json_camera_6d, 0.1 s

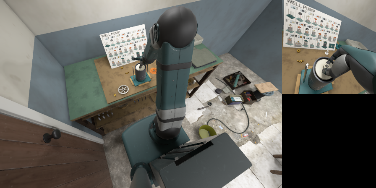R -3 -226 843, -29 43 86, 21 -85 49, 7, tips 15 30 124, 16 60 125, 6 44 65. Base. Head -24 60. Camera 797, 0 -50 -86
{"arm": {"position": [-0.003, -0.226, 0.843], "rotation": [-0.934, -0.322, -0.154, 0.211, -0.846, 0.490], "gripper": 0.007, "thumb": [0.015, 0.030, 0.124], "index": [0.016, 0.060, 0.125], "middle": [0.006, 0.044, 0.065]}, "base": [0.000, 0.000, 0.000], "head": [-0.425, 1.042]}

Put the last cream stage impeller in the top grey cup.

{"arm": {"position": [-0.003, -0.227, 0.843], "rotation": [-0.933, -0.325, -0.153, 0.214, -0.846, 0.489], "gripper": 0.000, "thumb": [0.016, 0.037, 0.122], "index": [0.016, 0.054, 0.123], "middle": [0.006, 0.044, 0.064]}, "base": [0.000, 0.000, 0.000], "head": [-0.425, 1.041]}
